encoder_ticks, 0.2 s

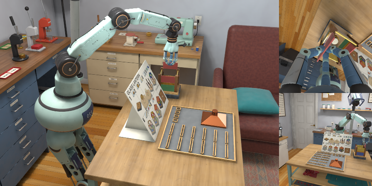R joints -37 43 61 0 71 125, 496 394 1052, -3 5 -100, 4 -100 -5, 1, tips 0 -11 147, 6 5 146, -6 5 146. Torso joints 306. Base. Camera 732 -1347 1780, -22 85 -48, 97 24 0
1624,2540,2742,2048,2852,3467,1,0,-11,147,6,5,146,-6,5,146,306,0,0,2048

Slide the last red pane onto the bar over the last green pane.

1624,2541,2746,2048,2847,3467,0,0,-2,142,-4,-2,139,2,-2,140,306,0,0,2048
